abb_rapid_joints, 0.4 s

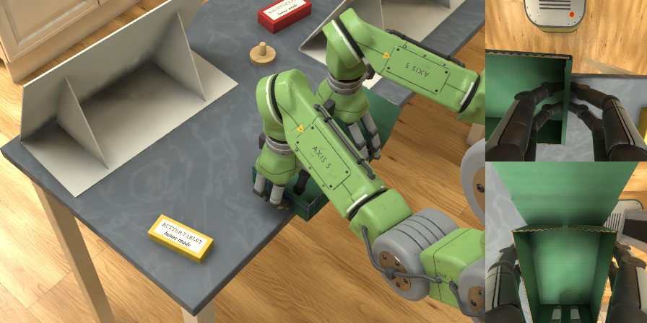R joints -19 -12 52 65 131 133 -30, 462 -70 36, 0 0 -100, -100 1 0, 126, tips 19 -76 145, 18 75 146, -18 75 146, -18 -81 143. L joints -15 -13 50 65 47 -129 -28, 467 91 22, 0 0 -100, 0 100 0, 1, tips 18 9 144, 18 -8 144, -18 -10 143, -18 8 144. Torso joints 798. Base. Camera 32 656 1008, 43 -46 -78, -75 -66 -3
T_ROB_R: MoveAbsJ [-18.6,-12.4,52.0,65.4,131.0,132.9,-30.0], vmax, fine, tool0;
T_ROB_R: g_MoveTo 126.1;
T_ROB_R: Set_thumb [18.8,-76.4,145.4];
T_ROB_R: Set_index [18.4,75.4,145.9];
T_ROB_R: Set_middle [-18.4,74.6,146.4];
T_ROB_R: Set_ring [-18.4,-80.5,143.0];
T_ROB_L: MoveAbsJ [-15.4,-12.6,50.3,65.4,46.5,-129.3,-28.2], vmax, fine, tool0;
T_ROB_L: g_MoveTo 1.4;
T_ROB_L: Set_thumb [18.3,9.2,143.8];
T_ROB_L: Set_index [18.4,-8.2,143.9];
T_ROB_L: Set_middle [-18.4,-9.9,143.4];
T_ROB_L: Set_ring [-18.4,7.7,143.9];
Set_torso [798.2];
Set_base [0.0,0.0,0.0];

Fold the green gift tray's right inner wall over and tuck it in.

T_ROB_R: MoveAbsJ [-18.5,-12.1,51.9,65.2,131.1,132.7,-30.0], vmax, fine, tool0;
T_ROB_R: Set_thumb [18.7,-74.6,146.9];
T_ROB_R: Set_index [18.4,73.4,146.4];
T_ROB_R: Set_middle [-18.4,72.8,147.1];
T_ROB_R: Set_ring [-18.4,-80.4,143.1];
T_ROB_L: MoveAbsJ [-15.3,-12.0,49.1,65.0,45.7,-128.0,-29.2], vmax, fine, tool0;
T_ROB_L: g_MoveTo 0.2;
T_ROB_L: Set_thumb [18.4,4.2,142.0];
T_ROB_L: Set_index [18.4,-0.3,140.6];
T_ROB_L: Set_middle [-18.4,-4.0,141.4];
T_ROB_L: Set_ring [-18.4,-1.3,139.9];
Set_base [0.0,0.1,0.0];
